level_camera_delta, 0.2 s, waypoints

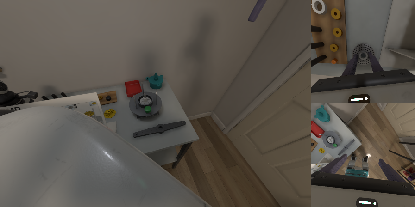R 237 29 206, 0 100 0, 82 0 -57, 128. L -613 507 301, 0 100 1, 49 1 -87, 44. Base. Head 35 48. Camera 1364, 0 74 67, 100 0 0

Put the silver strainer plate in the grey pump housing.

R500500500 L500501500499500500480 B500500500 E500500
